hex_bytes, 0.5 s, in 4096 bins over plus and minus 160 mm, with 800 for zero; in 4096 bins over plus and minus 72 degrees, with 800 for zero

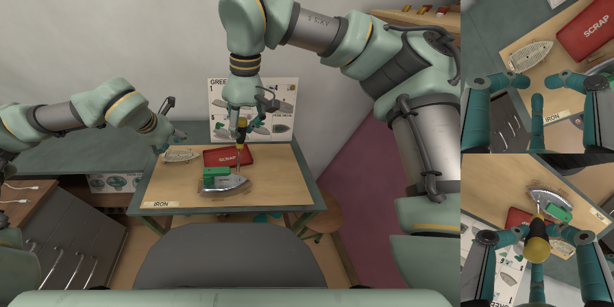R 29 269 330, 0 100 0, -100 0 -7, 26, tips 0 -20 146, 18 11 146, -18 10 146. L -202 362 381, 3 87 49, 100 -4 2, 23, tips 0 20 133, 17 -10 133, -17 -10 133. Base. Camera 559, 0 75 67, 100 0 0

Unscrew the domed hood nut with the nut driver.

8077FD8A1800800800EC08008008008008008008008008007FD8017FF800800800D6C800800800800800800800800800800800800
